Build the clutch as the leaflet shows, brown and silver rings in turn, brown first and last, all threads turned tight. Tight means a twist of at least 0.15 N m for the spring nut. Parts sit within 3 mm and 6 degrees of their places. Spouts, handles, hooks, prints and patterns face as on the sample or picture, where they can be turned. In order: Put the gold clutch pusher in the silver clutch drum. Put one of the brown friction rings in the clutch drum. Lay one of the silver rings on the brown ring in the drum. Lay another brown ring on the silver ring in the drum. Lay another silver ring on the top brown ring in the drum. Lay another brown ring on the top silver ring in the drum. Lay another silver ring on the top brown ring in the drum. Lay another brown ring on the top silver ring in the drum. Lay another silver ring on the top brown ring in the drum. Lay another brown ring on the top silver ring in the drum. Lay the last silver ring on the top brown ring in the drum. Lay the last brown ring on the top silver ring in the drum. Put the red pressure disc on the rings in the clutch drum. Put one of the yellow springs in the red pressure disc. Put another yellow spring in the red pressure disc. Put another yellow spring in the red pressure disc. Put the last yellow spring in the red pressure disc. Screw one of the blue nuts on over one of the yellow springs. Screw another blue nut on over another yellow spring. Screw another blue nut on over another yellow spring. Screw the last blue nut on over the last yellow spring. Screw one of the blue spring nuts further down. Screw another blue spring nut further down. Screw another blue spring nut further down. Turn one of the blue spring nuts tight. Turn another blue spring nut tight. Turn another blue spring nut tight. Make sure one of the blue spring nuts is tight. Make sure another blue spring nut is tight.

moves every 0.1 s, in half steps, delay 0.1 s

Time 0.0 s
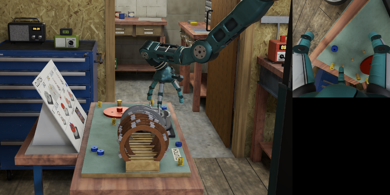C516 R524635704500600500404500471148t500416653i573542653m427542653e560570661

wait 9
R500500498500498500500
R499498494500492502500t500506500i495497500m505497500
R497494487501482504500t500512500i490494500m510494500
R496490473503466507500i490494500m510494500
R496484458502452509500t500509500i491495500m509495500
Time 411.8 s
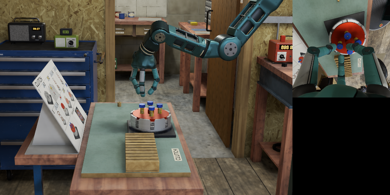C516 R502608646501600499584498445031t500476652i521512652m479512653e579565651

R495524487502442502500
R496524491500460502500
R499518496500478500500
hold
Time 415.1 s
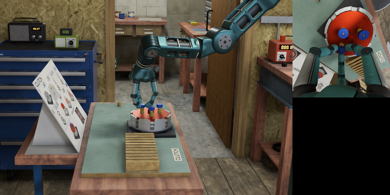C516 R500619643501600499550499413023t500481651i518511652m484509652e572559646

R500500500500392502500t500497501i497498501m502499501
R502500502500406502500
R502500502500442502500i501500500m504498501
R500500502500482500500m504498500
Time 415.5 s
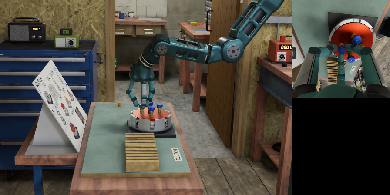C516 R500619643500600500596500472023t500479652i518510653m485509652e581567651

R500502502500532498500t500504499i493496497m506497497
R500502502500574498500t500513495i480489490m517490489
R500500502500602500500t500522489i471483481m527484480
R498498502502612500500t500522488i470483478m529483477
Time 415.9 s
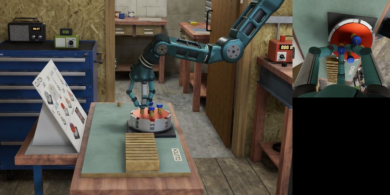C516 R501620643501600500591499458018t500481651i515509652m486508652e580567650

R498498502502616500500
R498498502502614500500
R500498502502602500500
R500498502502584500500
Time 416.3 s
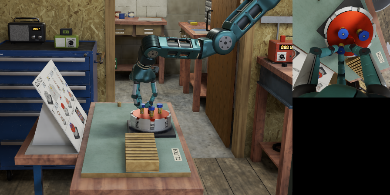C516 R500620643500600499533499406016t500483651i514508651m487508652e570557645

R500498502500568500500
R500496502500540498500
hold
R500498502500502500500
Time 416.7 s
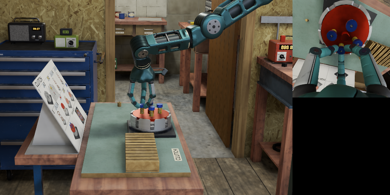C516 R500620643500600500486500401016t500483651i514508651m487508652e559543642

hold
hold
Rt500515492i478488486m521488486
R499498504500496500500t500504498i493496497m507496497
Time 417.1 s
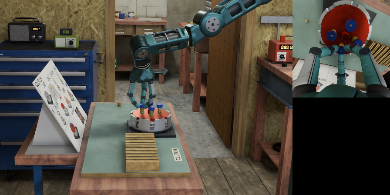C516 R500620643500600500486500401016t500483651i514508651m487508652e559542642

R501498504500476500500t500499500i501500500m499500500
R500498502498450500500t500498500
R500500502498420500500t500498500i501501499m499501499
R500500502500400502500
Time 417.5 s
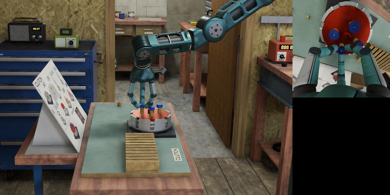C516 R500620643500600500503500400020t500481651i516510652m485509652e563549643

R502500502500392502500
R502500500500394500500t500500501i501500500m499501500
R500500500500406500500t500502502m499501501
R500500500500428502500t500502501
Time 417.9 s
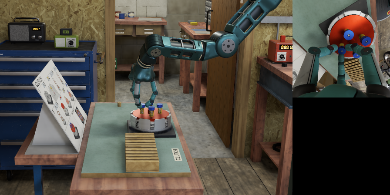C516 R500619644501600500569499428023t500480651i518510652m484509652e576563647

R500500502500460502500t500504501
R500502500500490500500t500505500
R500502500500526500500t500505500
R502500500500554500500t500501499m502499499
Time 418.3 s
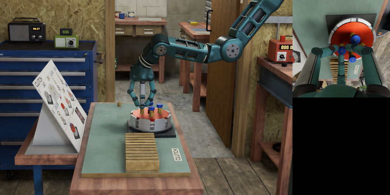C516 R500619644500600500589500454022t500483653i518511652m483510653e580566650

R502500498500580500500t500510494i488493494m513492493
R502500498500598498500t500518490i479488488m523487486
R502500500500608498500t500524486i473484482m527484481
R502498500500608498500t500525485i472484481m527484481
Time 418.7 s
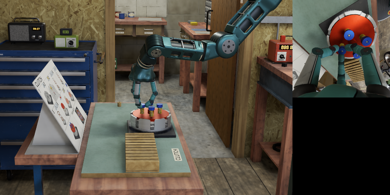C516 R500620644500600499555499416017t500485652i517510651m486508651e574561646

R502498500502594500500
R503498496500572500500t500522486m527484480
R501498494500542500500t500521487i472483480m529483479
hold
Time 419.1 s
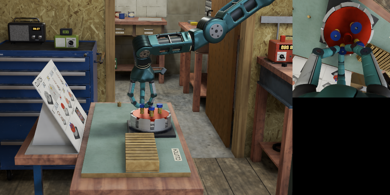C516 R500620644500600500493500400016t500487651i517510651m485509651e561546643

hold
hold
R500500498500500500500
Rt500519488m529484479
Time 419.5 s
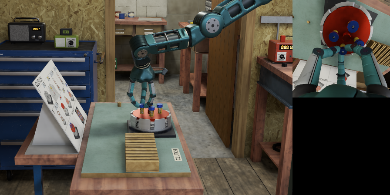C516 R501620645500600500485500401015t500488651i517510651m485509651e559543643

hold
hold
R500500500500500500500
hold
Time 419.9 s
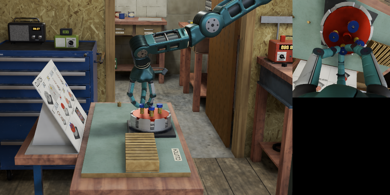C516 R500620645500600500485500401015t500489650i517510651m485508651e559543643

Rt500518490i471484480m530484479
Ri471484480m530485479
R500500498t500513493i478488487m522489486
R501498494t500504498i493496497m507497497
R500498492t500499500i500500501m499500500
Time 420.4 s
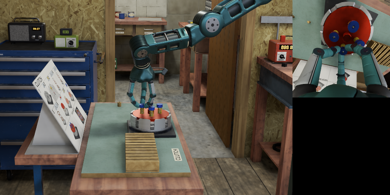C516 R500620645500600501485501401015t500489651i517510651m485508651e559542643

R500498492498500500500t500499499i501500500m499501500
Rt500499499i501501500m499501500
Rt500499499i502501499m498501500
Rt500499499i503502499m497502500
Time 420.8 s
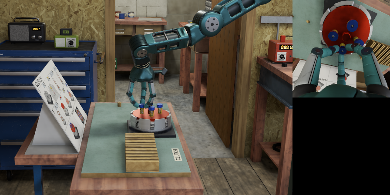C516 R500619644500600500485500401021t500485651i519511652m484509652e559542643

Rt500499499i502501500
Rm499501500
Rt500501499
Rt500501499
Ri502501501
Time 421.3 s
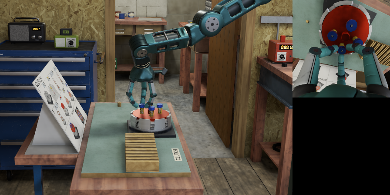C516 R500619644500600500485500401025t500483651i520511651m481511652e558542642

R502498498
R502490498
R502478498500496500500t500502499i502501500
R502464498500486500500
R508456500498474500500t500497501i499499500
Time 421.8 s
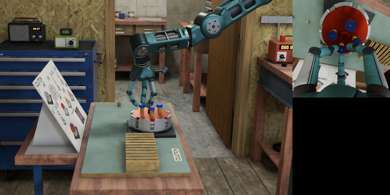C516 R501617644500600500486500401026t500483650i521512652m481511652e560544643

R515456499498458500500t500495502m499501500
R520464500498442500500t500494503
R522478501498430500500t500496502
R524488503496426499500t500497501m499501501
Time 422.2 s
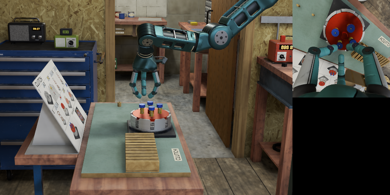C516 R503609643501600498514498401028t500479651i521512652m481511652e569555644

R526496503498424500500
R526500503498424500500
R526502501500422500500
R526502503500422502500
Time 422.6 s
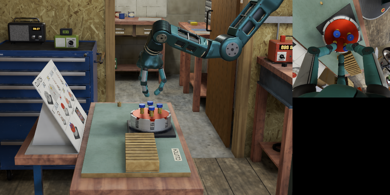C516 R508607644502600498563497422030t500477652i520512652m479512653e580566648

R528508504500424502500
R528514504500426502500
R524520503501432504500
R520524502501442504500
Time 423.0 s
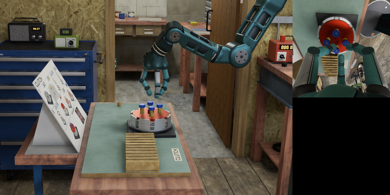C516 R514609644502600499594498467031t500477652i520512652m479512653e590573652

R514522501502460502500
R510518500500476502500
R504510501500488500500
hold
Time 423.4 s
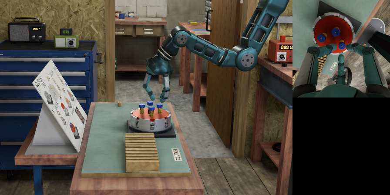C516 R517613644500600500600500497031t500477652i520512652m479512653e596576655

hold
R500502500
R500508500
R502516502498502500500
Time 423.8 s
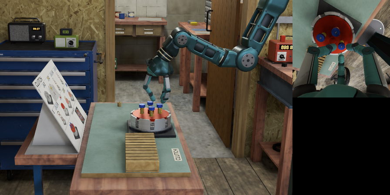C516 R517614645500600500600500499031t500477652i520512652m479512653e597576655

R502522502
R502524502
R500520500
R500516500t500503500i499499501m503498500
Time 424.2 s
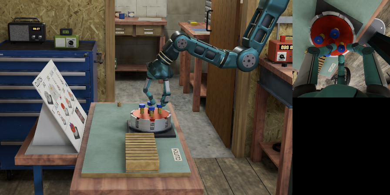C516 R517618645500600499600500498031t500477652i520512652m479512653e598576656

Rt500505500i497498501m505497500
R498502500t500505500
R498500500500502500500t500505500i495497500m505497500
R498500500500508500500t500505500i495497500m505497500
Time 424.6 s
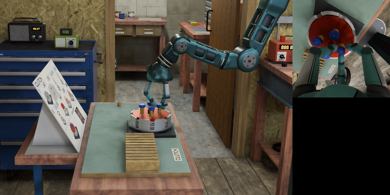C516 R517620645500600499600500498023t500481652i518511653m483510653e598577656

R500500500500532500500t500505500i495497499m501499499
R500500500500562500500t500505498i493496496m508495496
R500502500500590500500t500514492i481489488m520488487
R500502500502606498500t500518489i477487484m525486483
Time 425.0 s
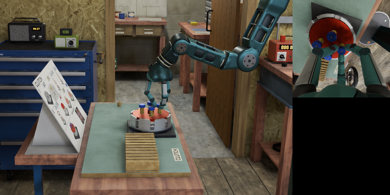C516 R517620645500600499597500476019t500483653i516509653m484509653e597576654

R500500500502614498500i478487486m524486485
R500498500500616500500t500517491
R500498500500602500500m523487486
R500498500502584500500t500518490i477487485m524486484
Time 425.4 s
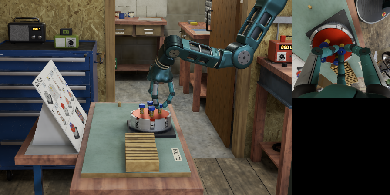C516 R517620645500600499552499415017t500484652i515509652m485509652e589572649

R500498500502550500500t500520488i474485482m527484481
Rt500522487i471484479m530483478
Rt500523487i470483478m531482477
Rt500522487
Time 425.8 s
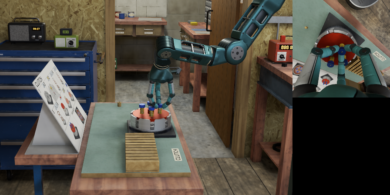C516 R517620645500600500516500401016t500485651i515509652m485509652e583568647

Rt500517491i476487485m525486484
Rt500506497i491495496m509495496
R498496498500494500500t500499500i501500500m499500500
R498498498498464500500t500499500
R500498498498428500500t500498500i501500500m498501500
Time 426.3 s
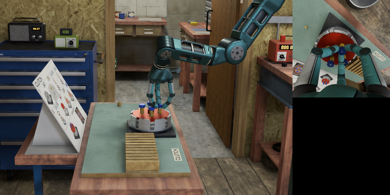C516 R517620645500600500517500402019t500484652i516510653m484509653e583568647

R500500498500402500500t500498499i501500499
R500500498500392502500t500503499i494496497m505497498
R500500500500394502500t500514494i482490490m518490490
R500500502500406502500t500522489i472484482m528484481
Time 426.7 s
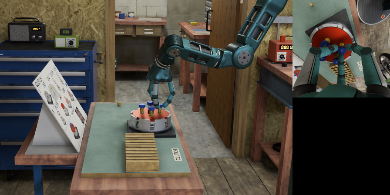C516 R517620644501600499572499430022t500481651i518510652m484510652e592573650

R500500502502444502500t500524486i470482478m529483478
R500500502500484502500t500521489i473484482m526485482
R500500502500524500500t500523487i471483479m528484479
R500500502500554498500
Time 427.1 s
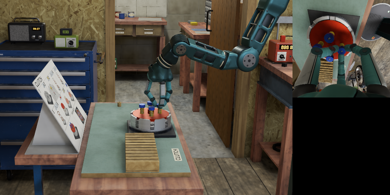C516 R517620645500600499594500466016t500484651i515509652m487508651e597576654

R500500502500580498500
R500500502500600498500t500520489i473485482m526485482
R500500500500608500500t500523487i471483479m528484479
R502500500502606500500
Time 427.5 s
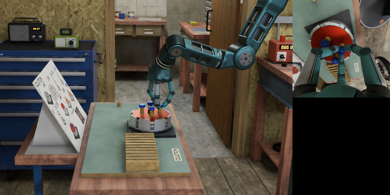C516 R517620645500600499565499424016t500484651i515509652m486508651e591573650

R502498500502592498500
R502498500500574498500
R502500500500544498500
hold
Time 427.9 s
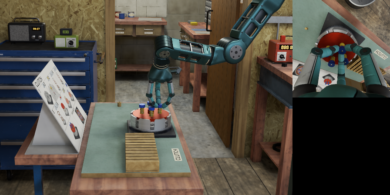C516 R517620645500600500506500400016t500485651i516510652m487507651e581566647

hold
hold
Rt500517491i476486485m522488486
R502498498498496500500t500506497i491495496m508495496
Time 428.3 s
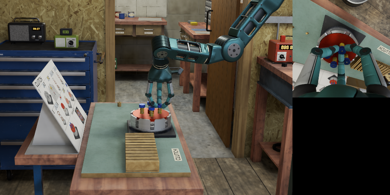C516 R517620645500600500499500400016t500485651i516509652m487508651e580565646

R502500498498474502500t500499500i501500500m499500500
R502500498500448502500t500499500
R502500498500420500500t500499500i501501500m499501500
R502500498500400500500t500499500i501501500m499501500
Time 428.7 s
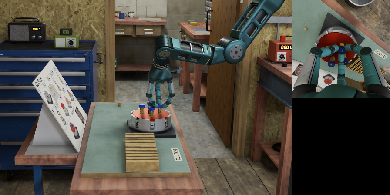C516 R517619645500600499517499401020t500482652i518510653m485509652e583568647

R500500500500390502500t500499499m500500499
R500500500500392502500t500499500i498499500m499501500
R498500500500408502500i496497500
R498500502500428502500t500498501m498501501
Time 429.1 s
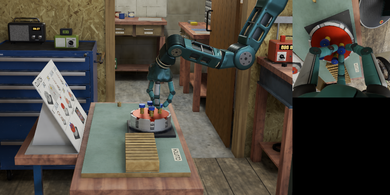C516 R517620645501600500578499438023t500481652i518511652m484509651e593574651

R498500500500460502500i498499500
R500500500500492502500t500508496i488493493m510494495
R498500500500526500500t500518491i477487485m522487487
R498500500500554500500t500524487i469482477m529483479
